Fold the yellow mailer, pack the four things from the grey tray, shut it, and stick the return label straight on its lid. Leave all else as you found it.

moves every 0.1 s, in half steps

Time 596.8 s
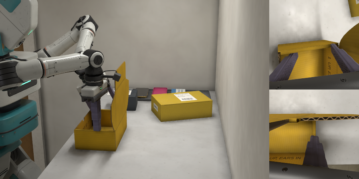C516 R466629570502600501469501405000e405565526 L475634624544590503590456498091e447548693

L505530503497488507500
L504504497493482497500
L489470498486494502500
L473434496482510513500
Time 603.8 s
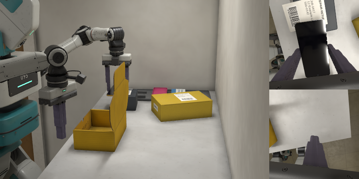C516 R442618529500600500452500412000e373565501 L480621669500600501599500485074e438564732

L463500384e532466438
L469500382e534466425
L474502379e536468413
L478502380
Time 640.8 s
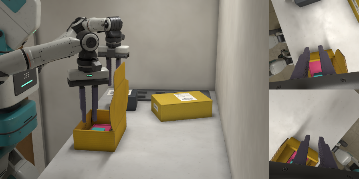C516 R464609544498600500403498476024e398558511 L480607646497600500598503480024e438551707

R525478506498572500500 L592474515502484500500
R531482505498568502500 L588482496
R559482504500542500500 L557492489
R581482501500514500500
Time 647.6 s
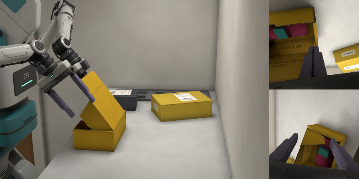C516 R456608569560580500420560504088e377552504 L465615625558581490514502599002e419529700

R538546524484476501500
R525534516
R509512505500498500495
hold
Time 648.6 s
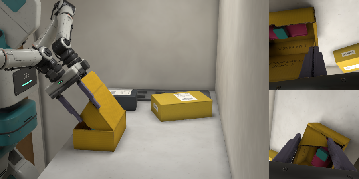C516 R460614572560580500420560496072e384551507 L465615625558581490514502599002e419529700

hold
hold
R500500498
hold
R502500498
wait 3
L500502500500500500524
hold
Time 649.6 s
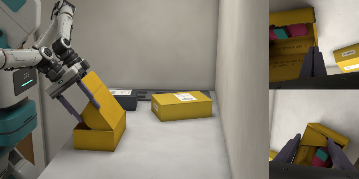C516 R461614572560580501420560496072e384551506 L465615625558581490515502599002e419529700

hold
hold
R500500500500500498500
hold
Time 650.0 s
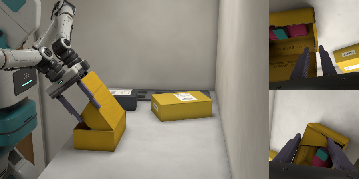C516 R461614572560580501420560496072e384551506 L465616625558581490515502599026e419529700

L487480508502504500500
L467448520506510501500e488508549
L465436534517528505500e512538575
L484454549535554515500e544568582
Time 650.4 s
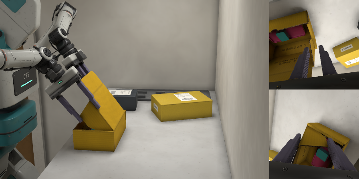C516 R461614572560580501420560496072e383552506 L460607629556582489525496597026e419532709

L510464551544570521540e550572561
R500500500 L530458538544576523540e539552528
L543444517538578522540
L556430497534580523540
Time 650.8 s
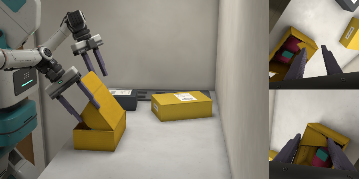C516 R461614572560580500420560496072e383551506 L467595637534594491578478558051e428544717

L562426482532580521540
L556434471528574520538
L546446458523566517500
L526468425516556514500
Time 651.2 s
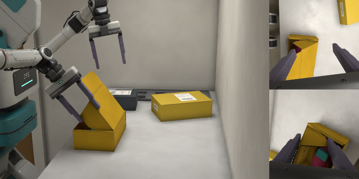C516 R461614572560580500420560496072e383551506 L478581629515599496599485506100e436544697

L507492395511544508500
L495508385507532503500
L493514398504520501500
L496510440502510500500
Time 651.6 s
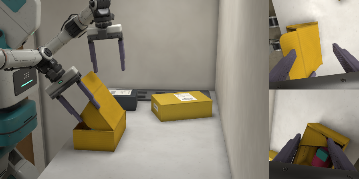C516 R461614572560580500420560496072e384551506 L477583607510600499598490484100e437545670

L499504480
hold
hold
L484514501499500504500
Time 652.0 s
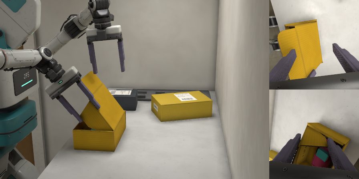C516 R461614572560580500420560496072e383551506 L476583606510599498598490483100e436546668

L466528503501500508500
L466528505502500510500
L474522504502500510500e504504512
L478528504503500516500e507510503
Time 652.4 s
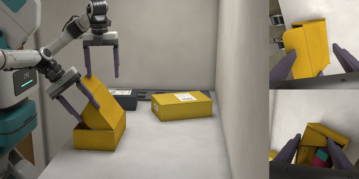C516 R461614572560580501420560496072e383552506 L470588607504600499599496483100e438547672

L478536504504500522500
L478546504504500526500
R500498498500500502505 L478552502504500526493
R500498498 L482552501504500524500
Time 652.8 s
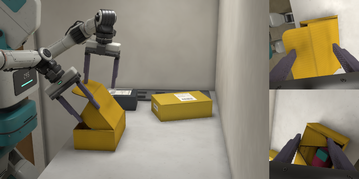C516 R460614572561579501421561496071e383552506 L465598608484599502597516484100e442553670

L488550502504502524486e514530486
L494546503503502520500
L498542502504500513478
L502532500501500496500
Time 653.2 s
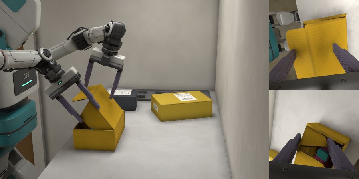C516 R460614572561579501421561496071e383552506 L464606608471596504594529485100e444559667

L506522499497502480468
L510514498495500470500
L512512500495500470490
L514512498495500472489
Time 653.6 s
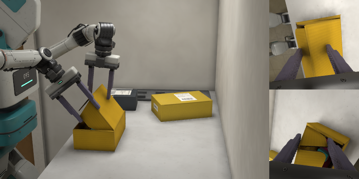C516 R461614572560580501420560496071e383552506 L466609608490599501598510484059e444556674

R500498502500500500539 L514510498496500476500
L510508498497500484497
hold
hold
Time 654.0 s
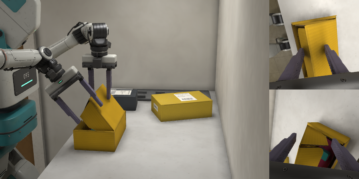C516 R461614572560580501420560497107e383551506 L467610607499600500599501484055e444554678

hold
hold
R499500496496494501500
R499498482483470509500
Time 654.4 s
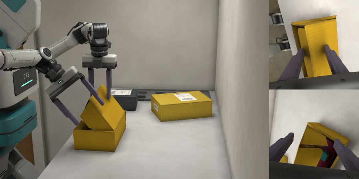C516 R460614571559580501420559491110e383552506 L467610607499600499599501484055e444554678

R501492467470444517500
R505488469467428520500
R512480486465422524500e518498509
R517476503466420530500 L502506500499500494500
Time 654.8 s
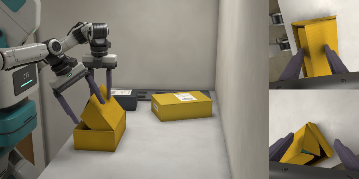C516 R461611566545589507428541444110e383555504 L467610607499600500599501484055e444554678

R509484519476424536500 L496514503497500482500
R498500523486434539500 L488524504497500470500
R492512524496448535500 L484532503496500464500
R487522522501462530500 L484534503494500462500e480472530
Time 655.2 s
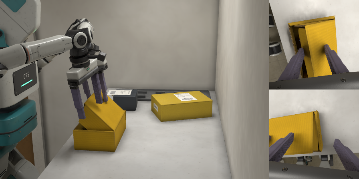C516 R462610571514598512457517411110e397554513 L464614608518598497597482484056e442550684

R480532515501482520500 L486534502494500462500
R477536510500496510500 L486534502497500466500
R479536506e494506491 L486530502496500474500
R484530503e490504489 L486526502497502482500
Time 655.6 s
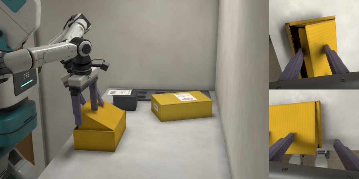C516 R457617573502599513463513408110e400556514 L461621608543590492589457486056e438545687

R490516502e495504493
Re500502498 L496504501
L500502500500500502500
L500502500
hold
L500502500500500500529
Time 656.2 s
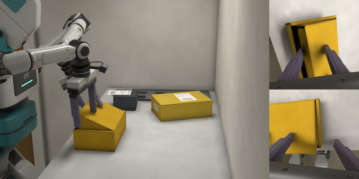C516 R456619573503599513463513408110e399557513 L460623609546588492587453486056e437544687

hold
hold
hold
hold
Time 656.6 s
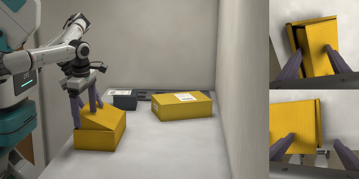C516 R456619573503599513463513408110e399557513 L460623609546588492587453486075e437544687

hold
L500498500
L498492500
L494484501
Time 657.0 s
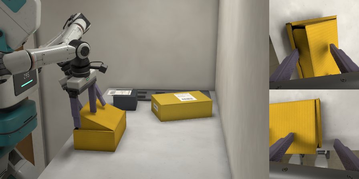C516 R456619573502599513463513408110e399557513 L460622609546588492587453486085e437544687

L486474502
R498504500 L484466511503506506460
R494512501 L493464532509522521460
R488524502 L504468550516538534460
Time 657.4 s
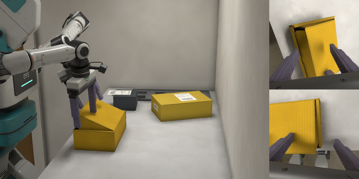C516 R456620574503599514463514408110e399557513 L457615612540591491589459478085e437544692

R486534500 L507470556517544540500
R488536500 L505470556519544540460
R492534501 L505470556518546538472
R496532501 L504474550516540534500
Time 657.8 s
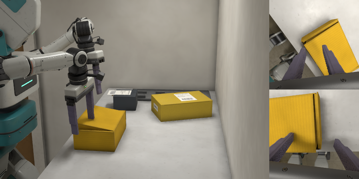C516 R453626574503599514463514408110e399560511 L459609623512599495585487449045e440551701

R498530500e502506498 L503486528509524519500
R498528498e502504500 L501496508503508506500
hold
hold
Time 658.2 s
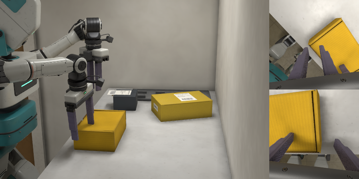C516 R453632574503599514463514408110e399561510 L459607628499600499577500436030e442553700

R500504500
hold
hold
R500460486496502503460 L505502544496486488517
R501418469494508503460 L508504588493472479500e462500603
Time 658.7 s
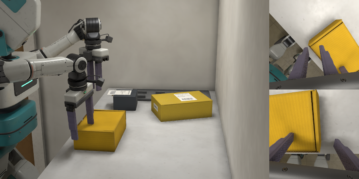C516 R453629572502599513462513408110e399560510 L460607631503600498580497440030e440553705

R504408449490516502460 L507504606490468477500e448506618
R506424426487522504500 L507504604492468477500
R508432412485524505460e478472504 L509508602492468477500
R505436418485524505460e481472505 L507510604493470479500
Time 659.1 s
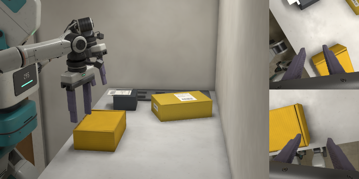C516 R454611558501600505449505414070e393554510 L462608654522597494589477461047e429557730

R502460451490516504460 L507514604493474483500
R501488482 L509518604495478485500
R502500498 L509520604496480487500
L507520602496480487500
